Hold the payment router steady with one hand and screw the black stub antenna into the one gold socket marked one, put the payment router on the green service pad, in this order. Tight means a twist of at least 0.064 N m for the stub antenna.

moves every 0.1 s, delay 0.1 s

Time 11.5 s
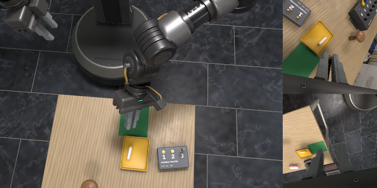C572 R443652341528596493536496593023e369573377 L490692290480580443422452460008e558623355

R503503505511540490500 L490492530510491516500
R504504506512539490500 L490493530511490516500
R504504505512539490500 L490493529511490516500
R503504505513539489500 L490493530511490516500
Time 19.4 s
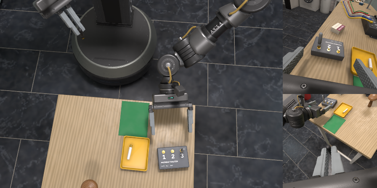C572 R457666349549570449428500431008e368595365 L525714282506538408400500493109e575651368

hold
hold
hold
hold
L501505493
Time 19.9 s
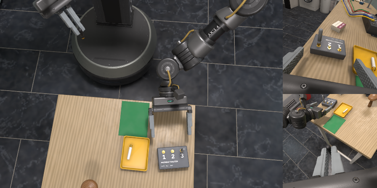C572 R456666349549570449428500431008e368595365 L525716282506538408400499493109e574652368

L502511486
L502514480
L502514479
L501511480
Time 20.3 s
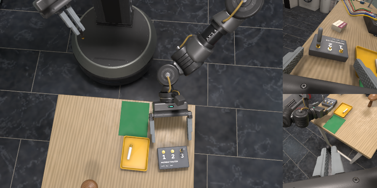C572 R456666349549570449428500431008e368595365 L526720275506538408400499493109e570655366

L501506483
L501503487
L501503491
hold
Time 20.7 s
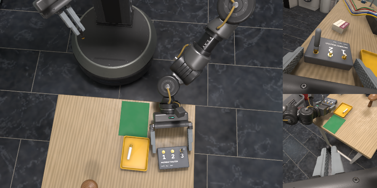C572 R456666349549570449428500431008e368595365 L526723268506538408400499493109e566657365

L500500499
hold
L500499500500499500460
L500499500500499500460
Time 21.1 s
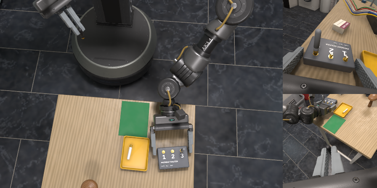C572 R457666349549570449428500431008e368595365 L527723268507538408400499492109e566657365

L500500500500500500460
L500500500500500500460
L500500500500500500490
L500500500500500500490
L500500500500500500490
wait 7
L500488500
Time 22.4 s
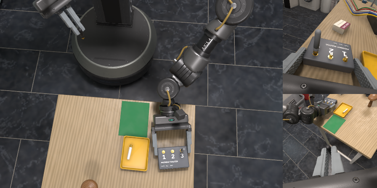C572 R456666349549570449428500431008e368595365 L526723268507538408400499492100e566657365

L499476501500501500500
L494464508499503500500e516476502
L488460519499505500500
L479461531499509500500
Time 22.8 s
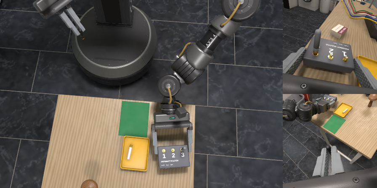C572 R457666349549571449428500431008e368595365 L524711272503538407400499496100e572649366

L472466540500512500500
L468474546500514500500
L466480549500515500500
L465489550499516500500
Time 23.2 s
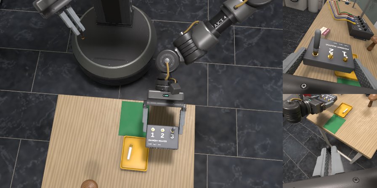C572 R457666349549570449428500431008e368595365 L513700287489538408401500512100e580643371

L465494551499516500500e506504506
L464498552499516500500
L464499553500516500500
L464500553500515500500
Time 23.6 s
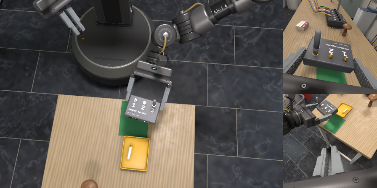C572 R456666349549571449428500431008e368595365 L497698311466538414407500537100e582646373

L465499553500515501500e497522504
L465498553499516501500e496523504
L465496553499516501500e494524504
L466494550500515500500
